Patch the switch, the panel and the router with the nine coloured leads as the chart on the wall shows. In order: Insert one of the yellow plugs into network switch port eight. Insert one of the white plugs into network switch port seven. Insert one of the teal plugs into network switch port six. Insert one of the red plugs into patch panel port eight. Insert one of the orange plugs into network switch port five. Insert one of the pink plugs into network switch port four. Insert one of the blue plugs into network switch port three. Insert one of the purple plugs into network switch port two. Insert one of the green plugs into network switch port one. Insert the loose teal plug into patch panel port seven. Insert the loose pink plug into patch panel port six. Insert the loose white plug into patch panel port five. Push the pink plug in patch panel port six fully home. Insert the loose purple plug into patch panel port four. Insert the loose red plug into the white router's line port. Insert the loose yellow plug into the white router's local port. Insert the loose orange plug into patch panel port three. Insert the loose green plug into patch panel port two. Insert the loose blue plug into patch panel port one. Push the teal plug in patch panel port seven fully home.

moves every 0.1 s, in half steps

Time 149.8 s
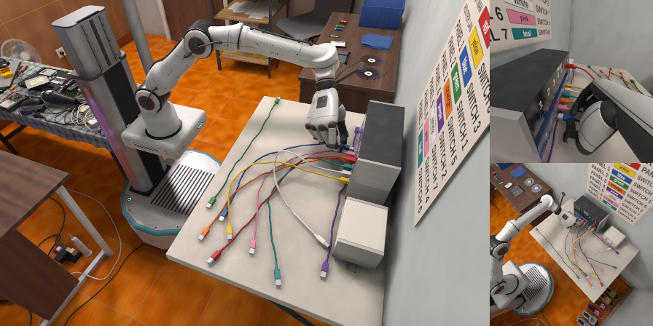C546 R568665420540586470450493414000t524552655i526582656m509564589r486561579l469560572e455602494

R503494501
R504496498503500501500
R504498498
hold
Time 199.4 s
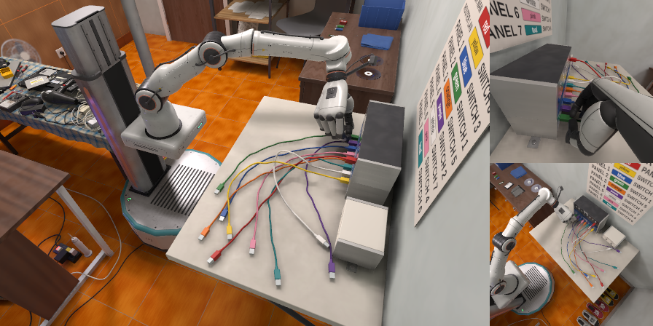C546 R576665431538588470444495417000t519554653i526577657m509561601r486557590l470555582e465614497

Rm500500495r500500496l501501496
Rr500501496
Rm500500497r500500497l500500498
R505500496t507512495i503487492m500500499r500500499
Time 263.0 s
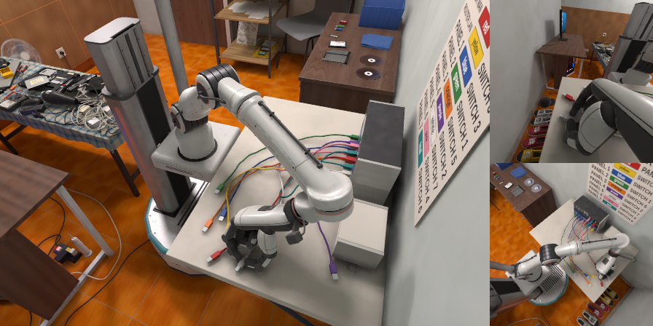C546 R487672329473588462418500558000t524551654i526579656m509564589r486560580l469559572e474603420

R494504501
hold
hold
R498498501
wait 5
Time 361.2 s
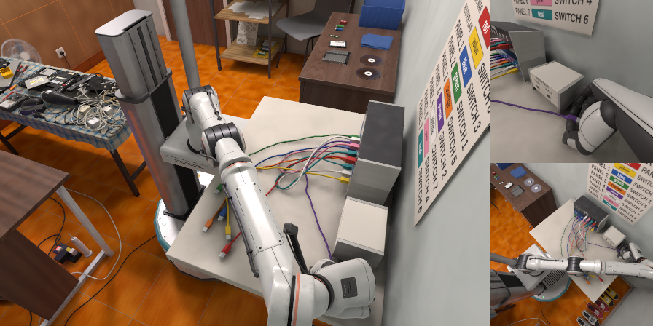C546 R542672323499588547600500502001t524550655i525584657m509562605r486558594l469556584e476625386

Rt501508496i501491495l501501496
Ri501493497m500500495r500500496
R496494502500502500500t501508497i501493497m500500495r500500496l501501496
R492484502500504500500r500500496
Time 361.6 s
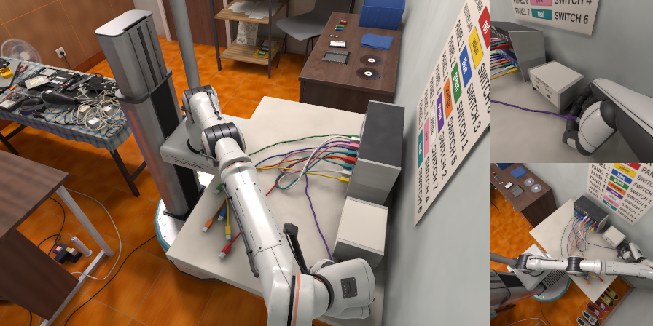C546 R542672323499588547600500502000t524551653i526582656m509562599r486558589l470557580e476624386

R483478501500508500500m500500496r500501496l501501497
R472478502500516500500m500500496r500501496l500501497
R461482501500524500500
R452486501497530499500m500500496r499501496l500501497
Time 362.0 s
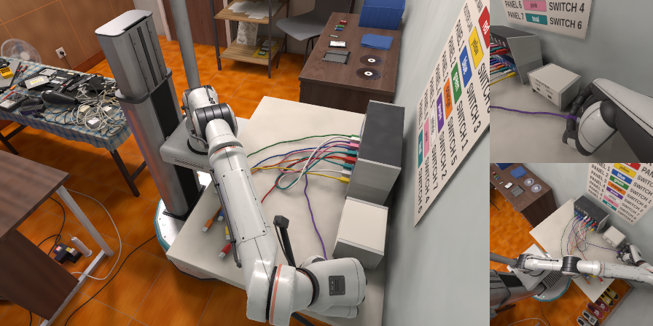C546 R536668323504588548600500490000t524551654i526582656m510562594r486558584l470558576e471609391

R445492500497534499500m500500496r499501496l500501497
R443496500498536501500
R443498500498536501500m500501497r500502498l500501498
R443500500498534501500
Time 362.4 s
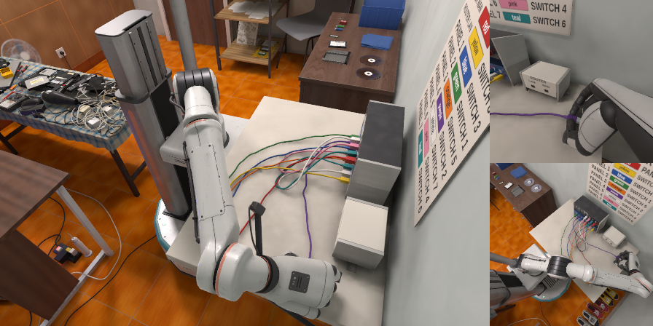C546 R525668323517588544593500464000t524552654i526582656m510562590r486559580l469559573e462591401

R443502500498534501500
R445504501498534501500
R451504503498530501500
R457508503498526501500
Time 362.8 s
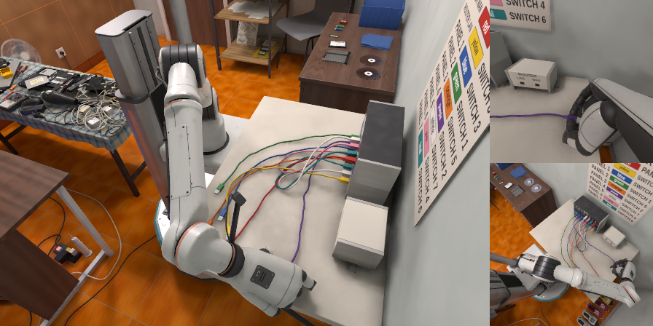C546 R514669322528588538581500441000t524552654i526582656m510563589r486560580l469560572e455581410

R468510502498520501500
R478512501499514503500
R487510501
R495504503500502500500
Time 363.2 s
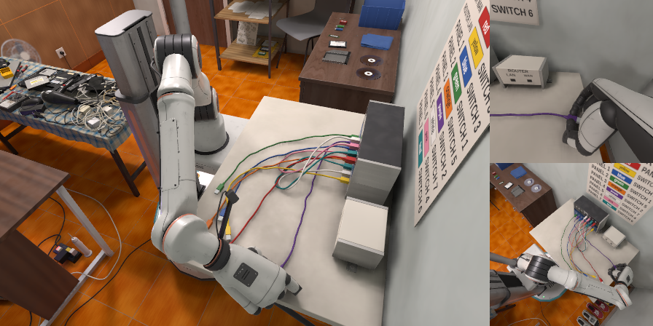C546 R509672322532588535574500432000t524552654i526582656m510563589r486560580l469560572e453578413

hold
hold
hold
hold
Rt501504498i501496498
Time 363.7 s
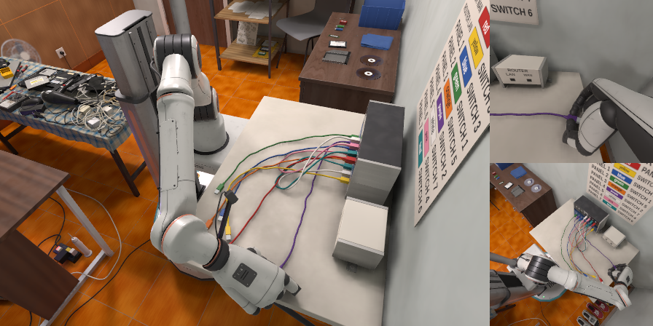C546 R509672322532588535573500432000t524551654i526582656m510563589r486560580l469560572e453578413

Rt500501500i500499500
Rt500499500i500501500
Rt500498500i500502500
Rt500498500i500502500
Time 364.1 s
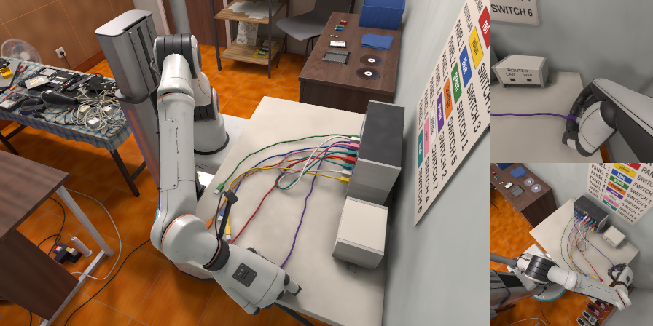C546 R509672322532588535573500432003t524550654i526584656m510563589r486560580l469560572e453578413

Rt500497500i499503500
Rt500497500
Rt500498500i499502500m500499505r500499502l501498503
Rm500498509r500499505l500498505
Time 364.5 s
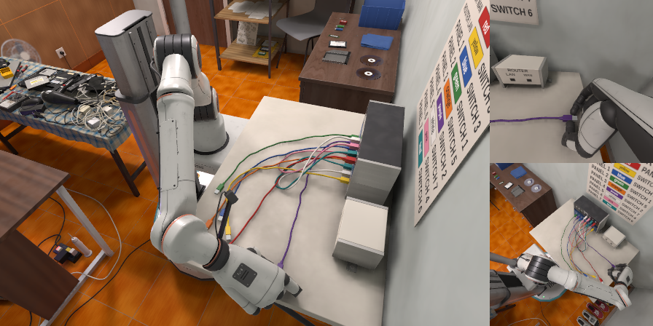C546 R509672322532588535573500432007t524547654i525586657m510562591r486560581l469559573e453578413

Rt500499501i500501500m499499512r500496507l501497508
R499488503500502500500m499500509r500498508l500499505
R497466504498506501500m500500503r500500506l500500504
R494438505498514501500m500500503r500500506l500500502
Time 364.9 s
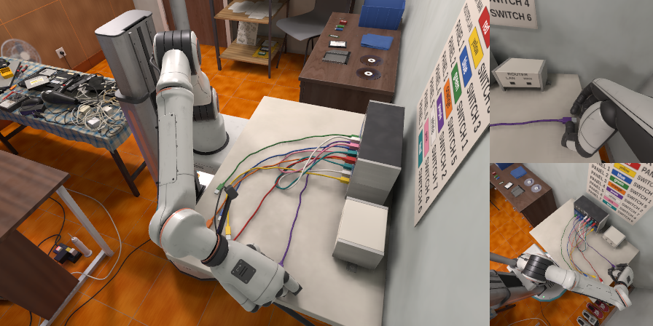C546 R508669322533588534572500431008t524546655i525588657m509562601r486557589l469557580e453577415

R486418509499526503500m500500503r500500503l501500502
R480404514497540504500r500500503l501500502
R475394518497552504500m500501503r500500502l501500502
R474398519498556505500l500499502
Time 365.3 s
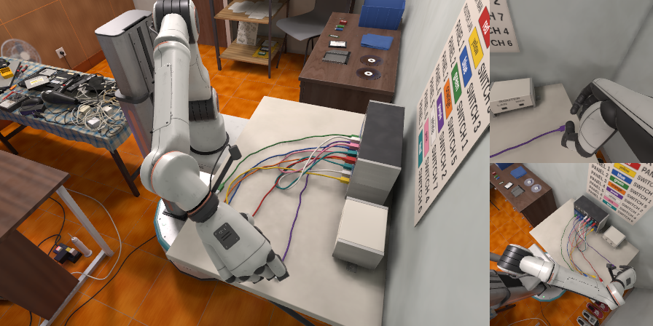C546 R504646324541589520544500410008t524546655i525588657m509562605r486557594l470557583e452566435

R475414518498556505500
R477432517498554505500l500499501
R479450517499548507500
R483462515499544507500
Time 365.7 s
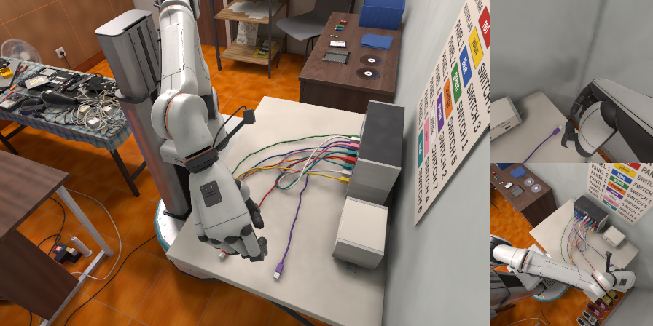C546 R499633326542591503505500400008t524546655i525588657m509562605r486557594l469556584e451561456

R484470514499544507500
R484476512501542506500
R484480512501542506500
R484484512501544506500
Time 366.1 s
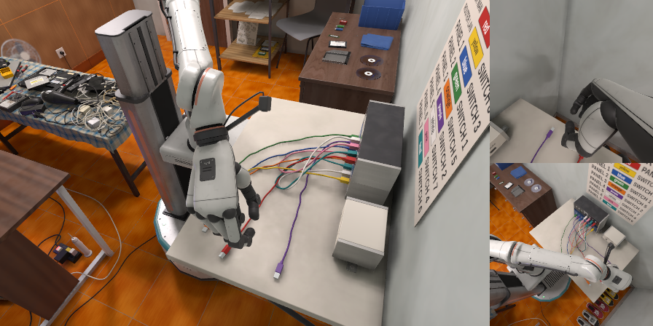C546 R495628328539592489472500404008t524546655i525588657m509562605r486557594l469556584e450560467

R483488515503546505500
R482490513503544505500
R483492510503542505500
R486496509503538505500
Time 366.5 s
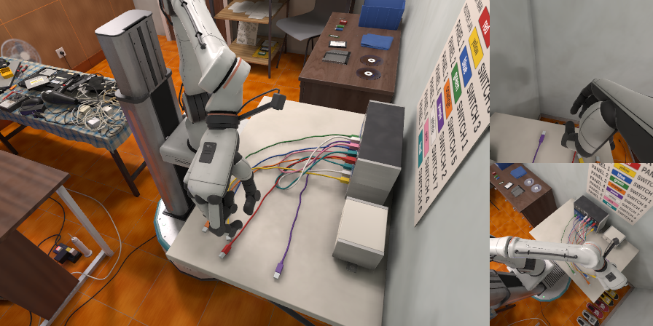C546 R490626331532592478442501418008t524546655i525588657m509562605r486557594l469556584e448560470

R490500507503530505500
R494502505503520505500
R497502504502510504500
hold
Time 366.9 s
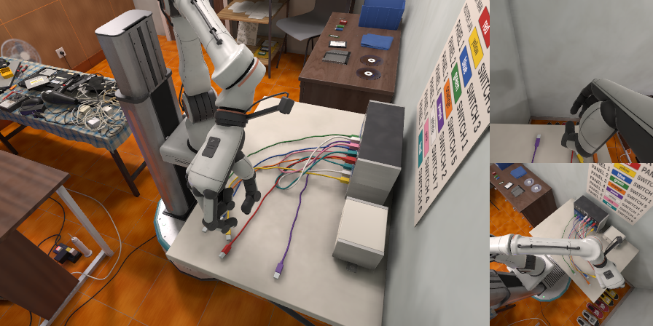C546 R489626331526593475432500427008t524546655i525588657m509562605r486557594l469556584e449560469

R500500500
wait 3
R500500500
hold
R500500500
hold
hold
R501498502
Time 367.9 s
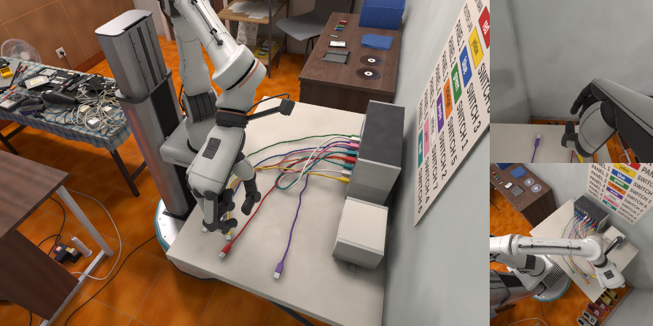C546 R489626331526593476432500427008t524546655i525588657m509562605r486557594l469556584e449560468

R501486502e500486500
R500468500e502470499
R500456500e502460499
R498454501e500458500
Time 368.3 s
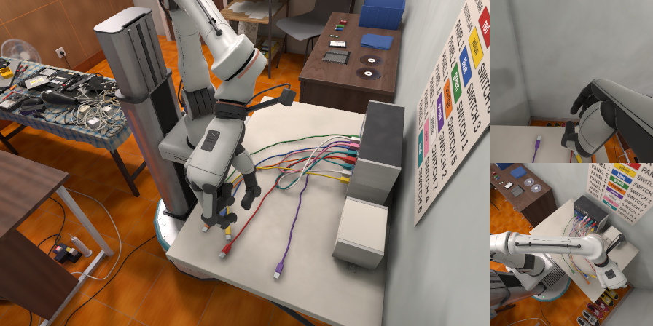C546 R489620331526593476432500427008t524546655i525588657m509562605r486557594l469556584e449555468

R499458503e500458500
R501470502e501462497
R501486502
R500498500
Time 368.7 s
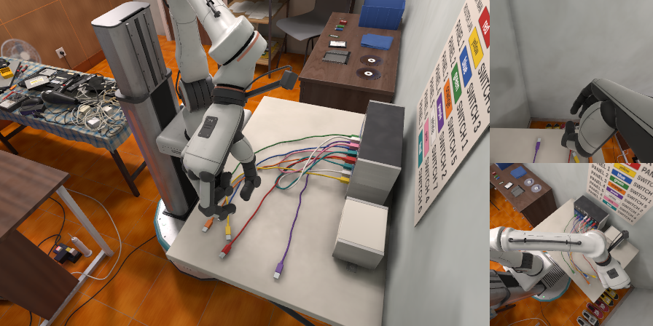C546 R489614331526593476432500427008t524546655i525588657m509562605r486557594l469556584e449547468

hold
hold
hold
R506504499500512500500
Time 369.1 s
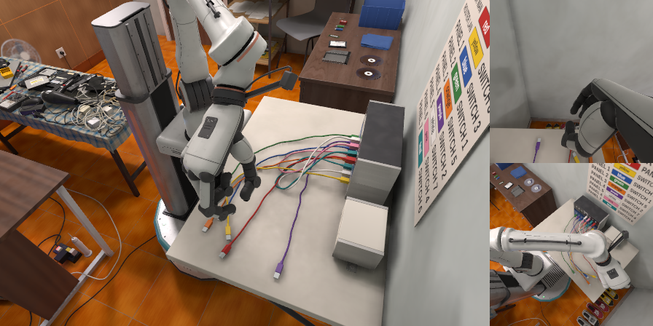C546 R489614331526593475431500427008t524546655i525588657m509562605r486557594l469556584e449548468

R514510498503528501500
R524518495504540503500
R531524494504548503500
R532530494504556503500
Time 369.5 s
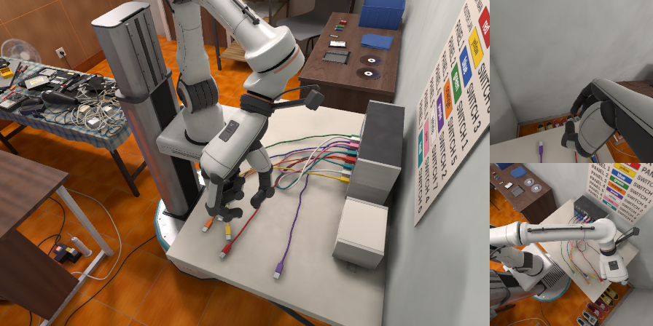C546 R493618330516594470412500453008t524546655i525588657m509562605r486557594l469556584e455548458

R536534492505562502500
R538540491505564502500
R537544489505564502500
R535548490507564501500
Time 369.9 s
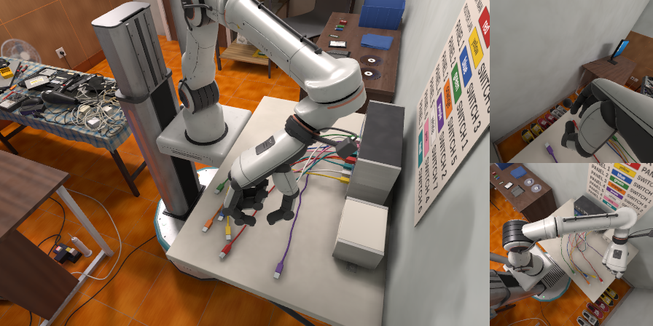C546 R500626328500595470400500500008t524546655i525588657m509562606r486557594l469556584e471555438

R535552490506562499500
R535562490505562497500
R533570491505560497500
R532586492504558498500
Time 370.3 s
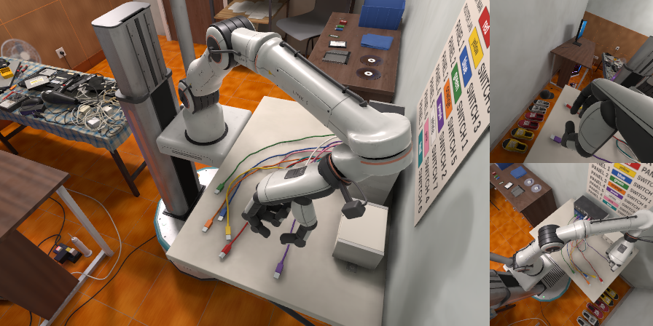C546 R506638326489596475408500540008t524546655i525588657m509562606r486557594l469556584e485573417

R529602491503556496500
R521604492503542496500
R512592497503524496500
R507568501501512497500
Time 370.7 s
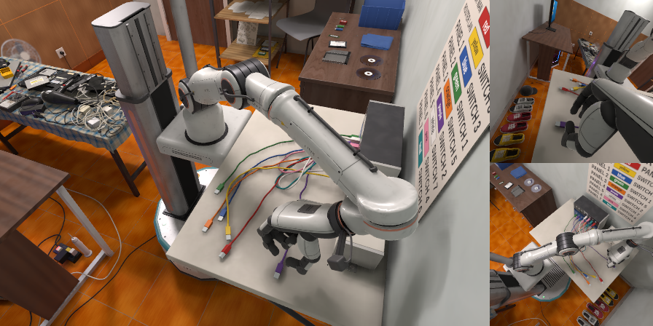C546 R511661325483597482426499567008t524546655i525588657m509562606r486557594l469556584e492592403

R503546501
R501522502
R499506503
hold
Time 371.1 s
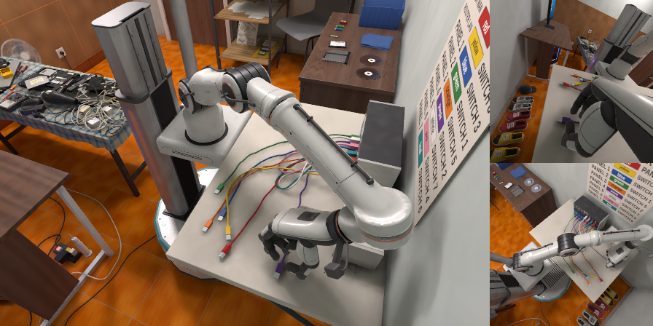C546 R511666325483597482427500568008t524546655i525588657m509562606r486557594l469556584e493594402

hold
hold
hold
R499496503
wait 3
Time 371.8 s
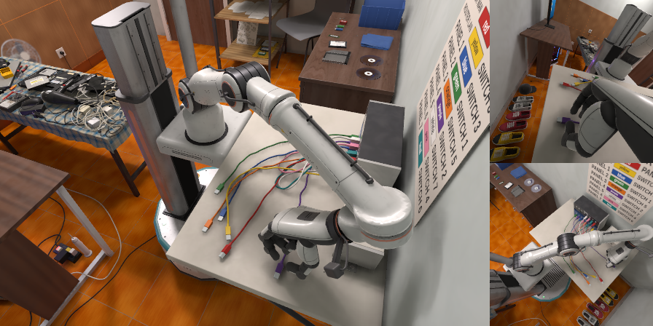C546 R511666325484597482427500568008t524546655i525588657m509562606r486557594l469556584e492593402

R497498504500496500500
R497502504500490500500
R497504504500484500500
R496506506500482500500
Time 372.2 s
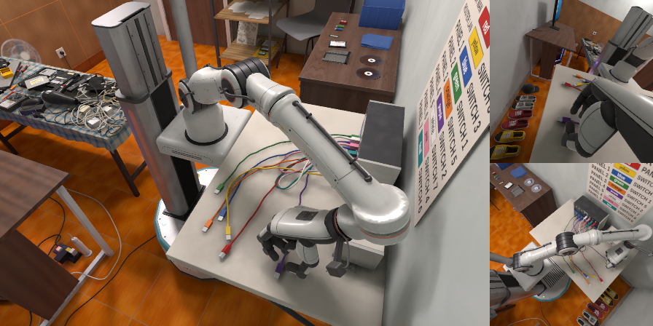C546 R511667325485597482422500563008t524546655i525588657m509562606r486557594l469556584e492591404

R496504506498482501500
R495504504498482501500
R497506504500484500500
R497508504499486498500
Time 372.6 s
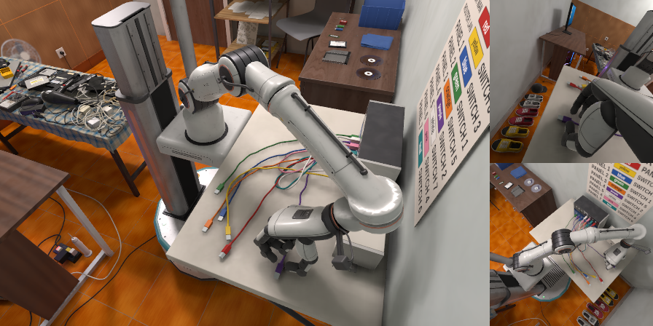C546 R510668325487597479415500553008t524546655i525588657m509562606r486557594l469556584e491585408

R497508504499486498500
R495508504500486500500
R496508502500490500500
R498508501500494500500
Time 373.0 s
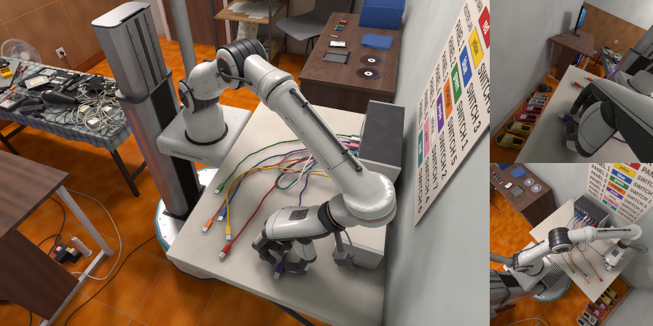C546 R510671325489597478410500544008t524546655i525588657m509562606r486557594l469556584e491582410

R497510499500496500500
hold
R496500502500498500500
hold
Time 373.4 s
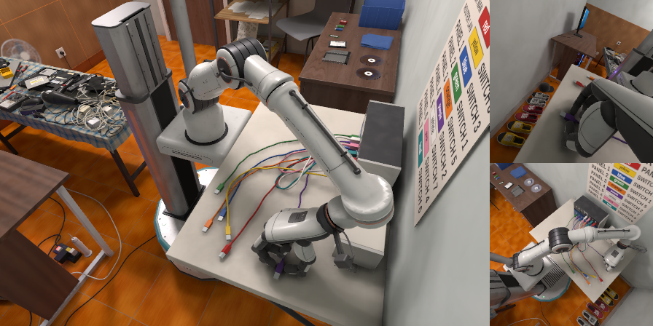C546 R510673325490597478409500541008t524546655i525588657m509562606r486557594l469556584e490582410

hold
Rt500501500i500499500
Rt500505500i500495500
hold
Rt500504500i500495500
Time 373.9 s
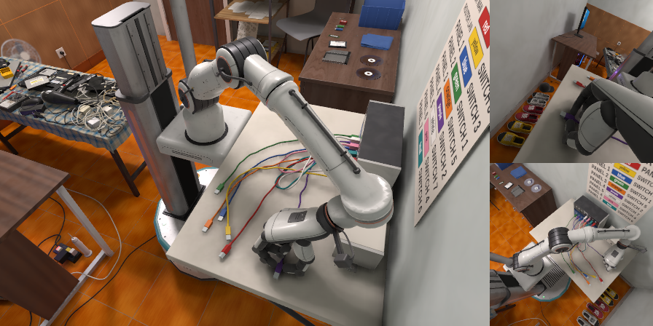C546 R510673325490597478409500541002t524550655i525584657m509562605r486557594l469556584e490582410

Rt500503500i501494500
Rt500499499i500498499
Rt501502497i501496497m500500497r500500497l501500498
Rt501506496i501494495m500499495r500500496l501501496
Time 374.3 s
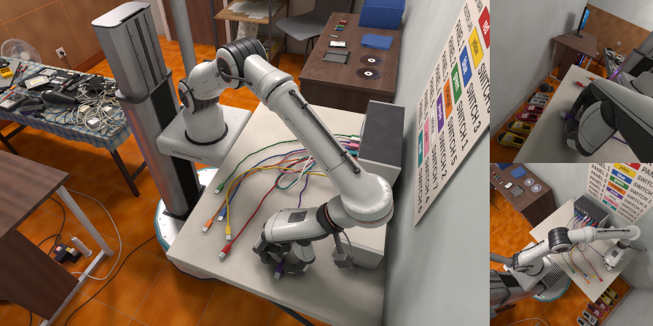C546 R510673325490597478409500541001t524550654i526581656m509562604r486557593l470556583e490582410

Rt501508496i501493496r500500496
R502492504500498500500t501508497i501493497m500500495r500500496l501501496
R505484506500494500500m500500495r500500496l501501497
R510480511500486500500r500500496l501501497
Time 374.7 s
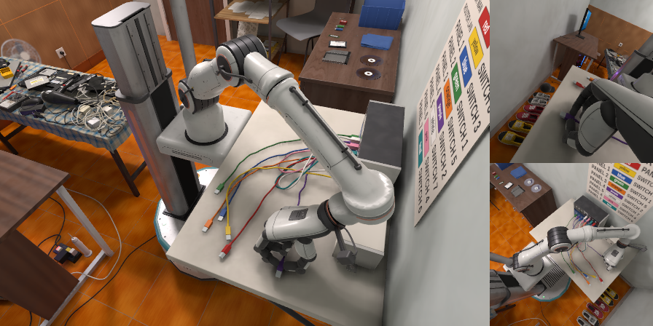C546 R511671326491597478407500538000t524551653i526581656m509562597r486557587l470557578e490581411

R514482516500480500500i501492497m500500496r499501496l500501497
R518486520500474500500m500500496r499501496l500501497
R524488522500468500500
R527490525500466500500t501508497m500500496r500501496l500501497
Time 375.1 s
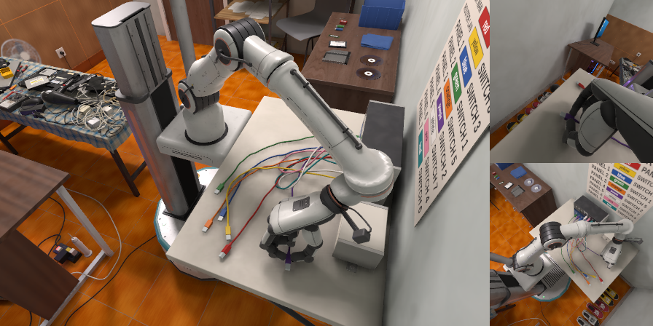C546 R515669329495597476402500520000t524551654i526581656m509562593r486558584l470558575e490574418

R525494526500466500500
R524496524500464500500m500501497r500501497l500501498
R527496525499464498500m500502498r500502498
R527498525499464498500
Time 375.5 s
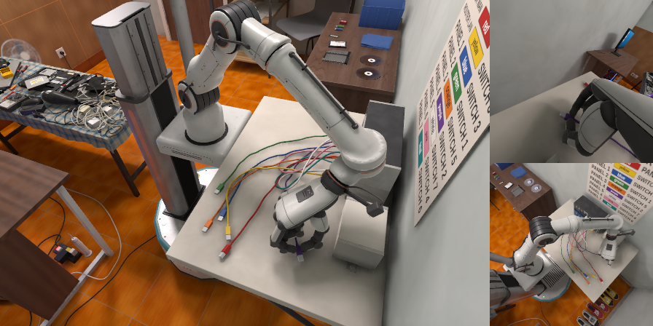C546 R522668335503597476401500489000t524551654i526581656m509563589r486559580l469560572e488567426

R525500526500464500500
R524500524500464500500r499502499
R526498523500464500500
R526500523500464500500
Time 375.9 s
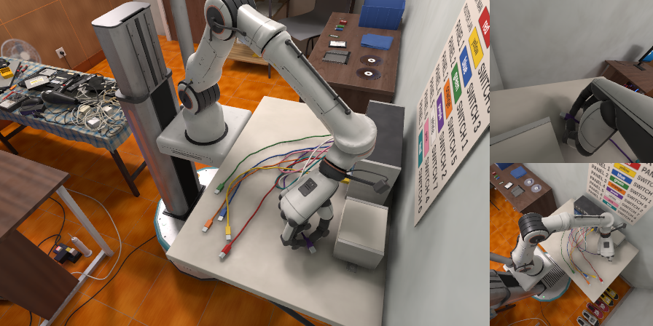C546 R529669340509597477407500462000t524551654i526581656m509564589r486561579l469560572e485562433

R527502525500464500500
R524502524501466497500
R524502522501466497500
R521506521500470500500
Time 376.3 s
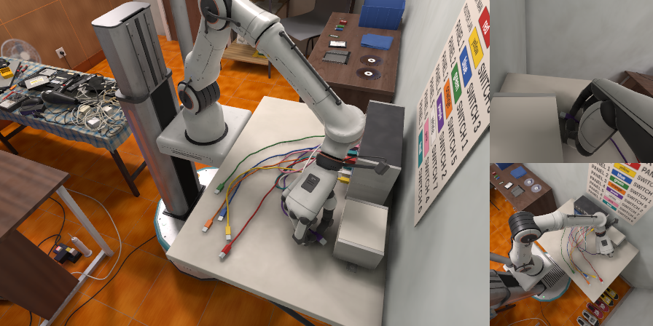C546 R534670344514597481419500441000t524551654i526581656m509564589r485561579l469560572e481558439

R519508517500474500500
R514508511499480498500
R509510509499488498500
R503506507500494500500
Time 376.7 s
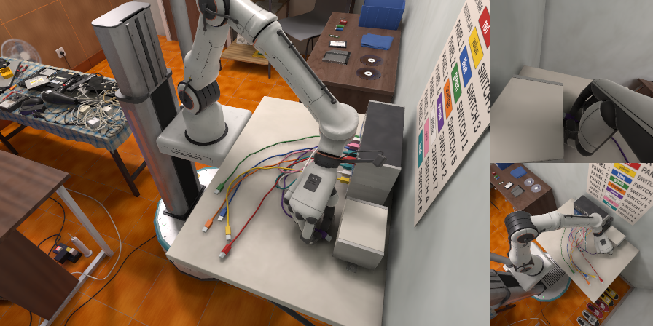C546 R538672347517597483429500430000t524551654i526581656m509564589r485561579l469560572e480557441

R499502503
hold
R498498501501500497500
hold
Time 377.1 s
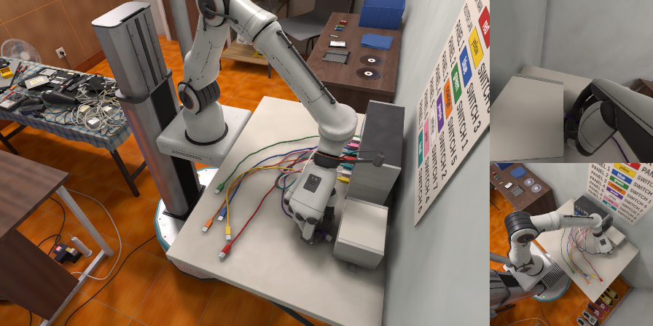C546 R538673347518597483430501429000t524551654i526581656m509564589r485561579l469560572e480557442

R498498501500500500500
Rt501507497i501493496
Rt501503499i501497498
Rt500499500i500501500
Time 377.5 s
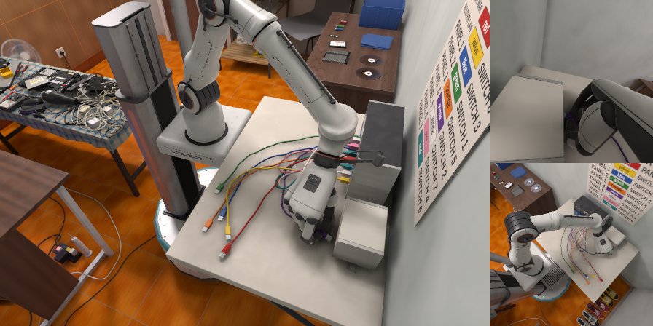C546 R538673347517597483430500429001t524551654i526581656m509564589r485561579l469560572e480557441

hold
Rt500498500i500502500
Rt500498500i500502500
Rt500496500i499504500
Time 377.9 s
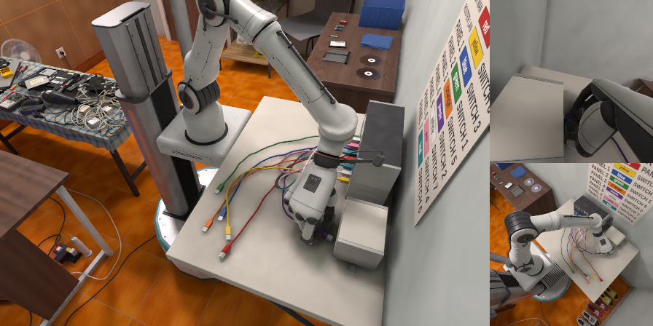C546 R538673347517597483430500429004t524548654i526583657m509564589r485561579l469560572e480557441

hold
Rt500499500i499503500m500499505r500497503l501498503
Rm500498510r501496505l500499505
Rt500500501i500501500m500498512r501497509l501496506
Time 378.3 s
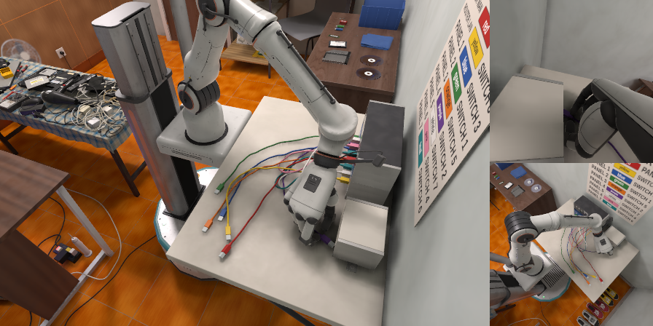C546 R538673347517597483430500429007t524546654i525587657m509562596r486558583l469558576e480557441

R497496504493504494500m499500509r501499505l500498507
R493496508485512487500m500500503r500499503l500500504
R490496511482516484500m500500503r499500503l500501504
R492496511479516483500m500500503l501500502
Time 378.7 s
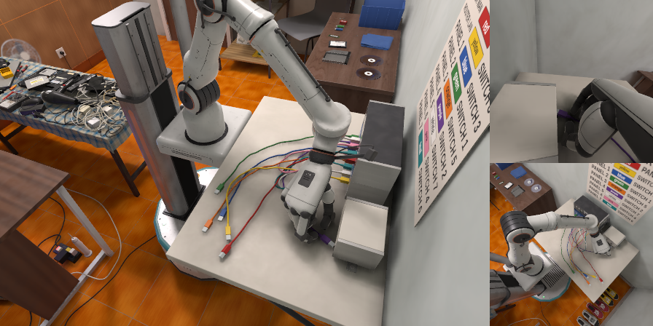C546 R537672348524593471424500435008t524546655i525588657m509561603r486557589l469557582e478556444

R491496509479516483500r500500503
R493496508482516484500r500500503l501499501
R494498507488512488500r500500503l501499501
Rm500500501r500500503l500499502
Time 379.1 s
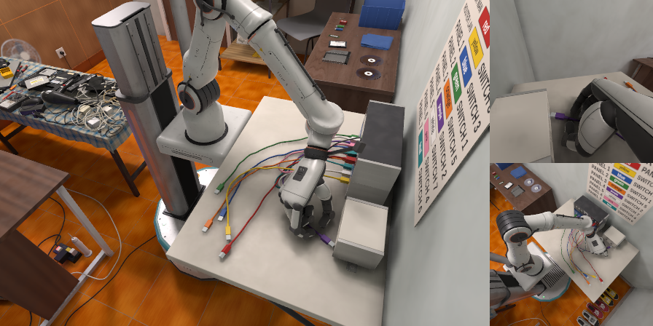C546 R536671349530586458418501443008t524546655i525588657m509561605r486557593l470556584e477555446

hold
hold
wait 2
R497500499
hold
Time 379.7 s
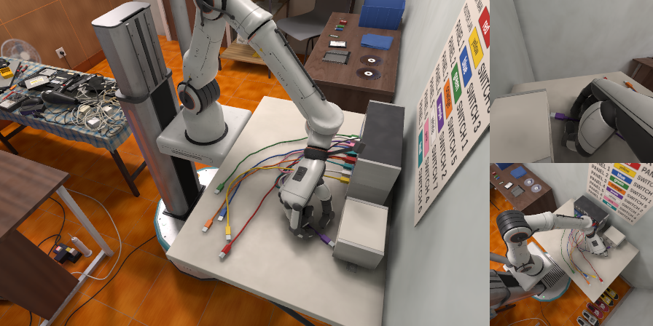C546 R536671348530586458418500443008t524546655i525588657m509561605r486557594l469555585e477555446

hold
Rt500501500i500499500
R501500497t500502499i500498499l501500499
R501500493502498495500t500501500i500499500l501500500
R502500490503496492500t500502499i500498499l501500499
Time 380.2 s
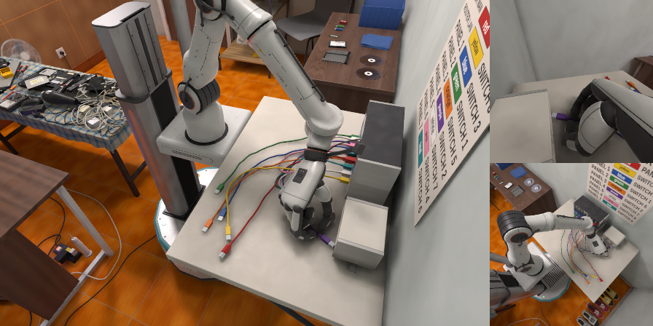C546 R536672347532585459418503443006t524547655i525587657m509561605r486557594l470555585e477555446

R502498490503498492500t501505498i501495498m500501497r500501497l500501497
R503498492504498494500t501508497i501492497m500499495r500500496l501500496
R505500491506496493500t500500501i500500501m500500501r500500501l500500501
R502500490505496491500
